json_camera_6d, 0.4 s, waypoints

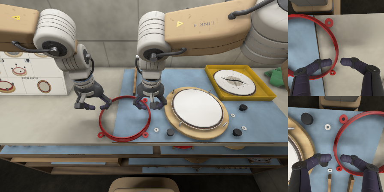R 22 54 503, 0 66 75, -100 1 -1, 19, tips 0 -18 129, 0 17 130. L -187 54 503, 0 66 75, -100 1 0, 18, tips 0 18 129, 0 -16 129. Base. Head 0 49. Camera 484, 0 -66 -75
{"right": {"position": [0.022, 0.054, 0.503], "rotation": [0.011, 0.752, -0.659, -1.000, 0.007, -0.008], "gripper": 0.019, "thumb": [0.000, -0.018, 0.129], "index": [0.000, 0.017, 0.130]}, "left": {"position": [-0.187, 0.054, 0.503], "rotation": [0.008, 0.752, -0.659, -1.000, 0.009, -0.002], "gripper": 0.018, "thumb": [0.000, 0.018, 0.129], "index": [0.000, -0.016, 0.129]}, "base": [0.000, 0.000, 0.000], "head": [0.001, 0.850]}

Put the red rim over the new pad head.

{"right": {"position": [0.021, 0.080, 0.531], "rotation": [0.005, 0.752, -0.659, -1.000, 0.003, -0.004], "gripper": 0.015, "thumb": [0.000, -0.018, 0.129], "index": [0.000, 0.015, 0.129]}, "left": {"position": [-0.188, 0.080, 0.531], "rotation": [0.000, 0.756, -0.654, -1.000, 0.002, 0.003], "gripper": 0.018, "thumb": [0.000, 0.018, 0.130], "index": [0.000, -0.017, 0.130]}, "base": [0.000, 0.000, 0.000], "head": [0.003, 0.851]}
